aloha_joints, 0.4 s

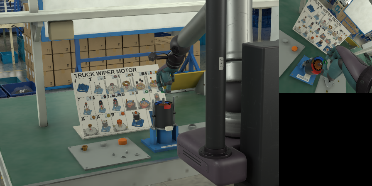R joints 30 22 35 110 -43 17 37, 563 14 211, 2 0 -100, 100 0 2, 8, tips 17 30 107, 18 62 109, 6 45 64, -11 42 58, -22 41 52. Torso joints 695. Base. Camera -1074 771 662, 90 -36 -24, -38 -93 -3
[0.522, 0.382, 0.616, 1.924, -0.755, 0.299, 0.641, 0.08, 0.017, 0.030, 0.107, 0.018, 0.062, 0.109, 0.006, 0.045, 0.064, -0.011, 0.042, 0.058, -0.022, 0.041, 0.052, 0.695, 0.000, 0.000, 0.000]

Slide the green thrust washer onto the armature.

[0.467, 0.395, 0.557, 1.933, -0.801, 0.268, 0.696, 0.00, 0.016, 0.032, 0.106, 0.019, 0.056, 0.106, 0.006, 0.045, 0.064, -0.011, 0.042, 0.058, -0.021, 0.041, 0.052, 0.695, 0.000, 0.000, 0.000]
